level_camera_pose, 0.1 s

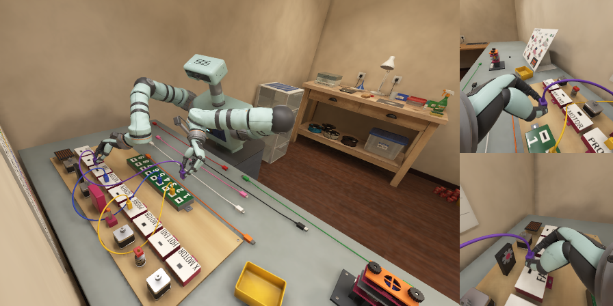R -454 485 666, -50 70 -52, -73 -1 68, 4, tips 13 27 104, 13 50 105, 5 37 53. L -97 410 537, -47 71 -53, -74 0 67, 4, tips 13 -26 104, 14 -50 106, 6 -38 53. Base. Camera 565, 6 51 86, 99 -12 0
R387621417450570448427499568004t500500500i500500500m500500500 L476602384453571447426500567004t500500500i500500500m500500500 B500500500

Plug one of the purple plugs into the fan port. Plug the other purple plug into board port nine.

R386624416450570448428499569000t502514495i502487496m500499501 L476602384453571447426500567000t501486495i502515494m500500501
